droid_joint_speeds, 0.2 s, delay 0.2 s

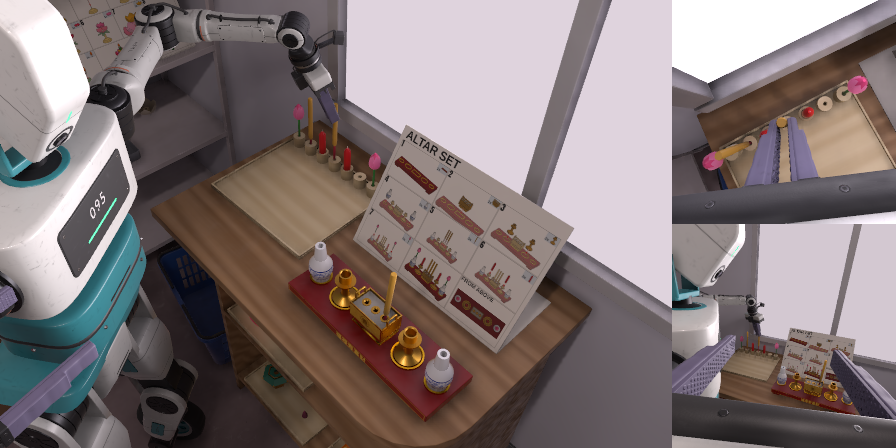R joints 2 47 72 132 -34 89 -8, 221 -259 481, 37 93 -7, 93 -38 -4, 128. L joints 83 98 -80 98 80 -77 36, 402 615 180, 28 19 -94, 56 -83 1, 11. Torso joints 397. Camera 629 -614 1089, -12 68 -72, 98 18 0

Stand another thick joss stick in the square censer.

[0.00, 0.00, 0.00, 0.00, 0.00, -0.01, 0.00, 0.00, 0.13, -0.14, 0.32, 0.37, 0.13, -0.46, 0.11, 0.93, 0.000]
